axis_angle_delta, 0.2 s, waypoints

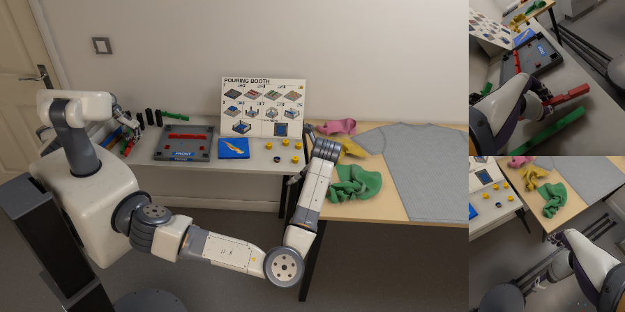R 541 -391 1074, -24 49 -84, 85 -31 -42, 96, tips 15 -12 123, 21 106 124, 4 106 125, -13 107 122, -28 104 102. L 472 510 837, -17 -11 -98, -58 81 1, 7, tips 14 -34 124, 24 -55 126, 6 -56 125, -9 -40 59, -21 -39 53. Base. Camera -188 -730 1846, 58 50 -65, 65 -76 -1

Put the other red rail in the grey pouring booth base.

right position: 0.0 0.0 0.0; thumb: 0.0 0.0 0.0; index: 0.0 0.0 0.0; middle: 0.0 0.0 0.0; ring: 0.0 0.0 0.0; little: 0.0 0.0 0.0
left position: 1.6 -2.2 2.0; rotation: -0.01 -0.05 1.00 10.0; gripper: 0.0; thumb: 0.2 -1.7 -0.6; index: -0.1 1.0 -0.4; middle: -0.1 0.8 -0.4; ring: -0.1 -0.1 -0.2; little: 0.0 -0.1 -0.2
base: 0.0 0.0 0.0
